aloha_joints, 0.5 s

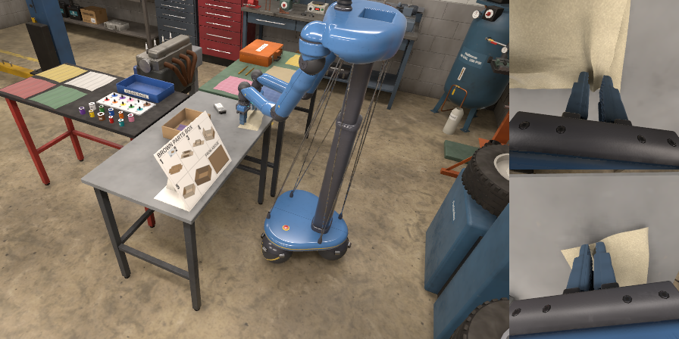R joints 0 11 91 0 -102 -100, 506 -215 27, 1 0 -100, -98 -18 -1, 8. L joints -29 20 77 0 -98 28, 499 -20 25, 0 0 -100, 2 100 0, 18. Torso joints 755. Base. Camera -237 1626 1093, 28 -73 -62, -91 -40 6
[-0.514, 0.355, 1.352, -0.003, -1.708, 0.488, 0.19, -0.003, 0.194, 1.586, -0.005, -1.774, -1.753, 0.09, 0.755, 0.000, 0.000, 0.000]

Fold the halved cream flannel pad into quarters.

[-0.513, 0.355, 1.317, -0.002, -1.672, 0.488, 0.19, -0.003, 0.191, 1.553, -0.005, -1.738, -1.754, 0.10, 0.755, 0.000, 0.000, 0.000]
